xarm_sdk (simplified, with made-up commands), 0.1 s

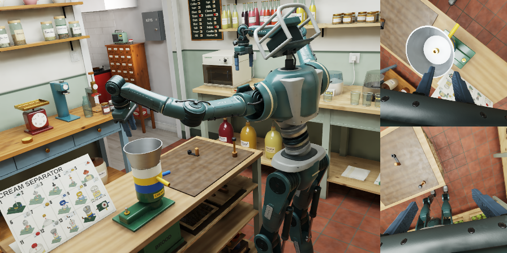R 476 -203 509, 0 0 -100, 0 -100 0, 110. L 309 675 423, 14 -22 -97, -51 82 -26, 36. Base. Camera -813 1235 870, 74 -57 -35, -63 -77 -10
right.set_servo_cartesian([476.4, -203.1, 509.3, -180.0, 0.0, -0.1])
right.set_gripper_position(850)
left.set_servo_cartesian([309.0, 675.4, 423.2, -165.0, 0.2, -147.8])
left.set_gripper_position(280)
base.move(0.0, 0.0, 0.0)

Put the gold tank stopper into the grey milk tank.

right.set_servo_cartesian([476.2, -203.0, 510.1, -180.0, 0.0, 0.0])
left.set_servo_cartesian([311.2, 671.7, 422.6, -165.0, 0.2, -147.8])
base.move(-0.1, -0.1, 0.0)
